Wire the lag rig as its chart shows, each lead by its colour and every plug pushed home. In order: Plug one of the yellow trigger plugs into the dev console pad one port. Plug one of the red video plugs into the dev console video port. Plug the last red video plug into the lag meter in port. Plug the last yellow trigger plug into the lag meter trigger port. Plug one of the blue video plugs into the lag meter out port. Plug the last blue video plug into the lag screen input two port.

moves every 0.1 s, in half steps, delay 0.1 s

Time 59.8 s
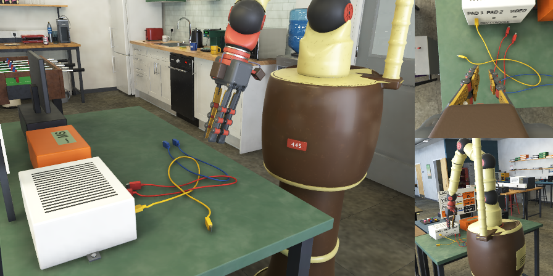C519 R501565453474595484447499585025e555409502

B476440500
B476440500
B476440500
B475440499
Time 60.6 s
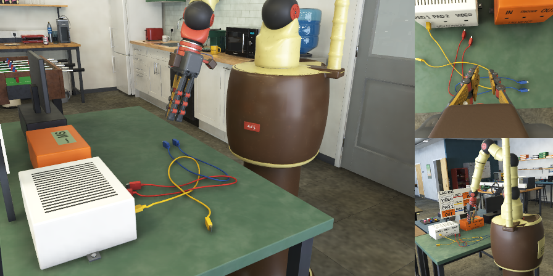C519 R472565498474595484447500585025e526409546

B477443500
B477445500
B478446500
B479449500
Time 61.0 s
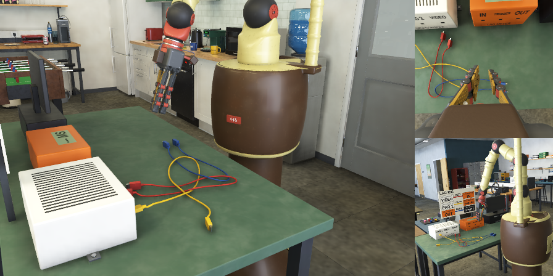C519 R458565518474595484447500585025e512409567

B480451500
B481453500
B483456500
B484459500
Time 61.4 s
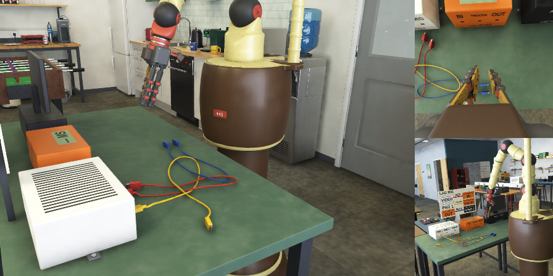C519 R446565537474595484447500585025e500409585

B485462500
B486465500
B487469499
B489473499
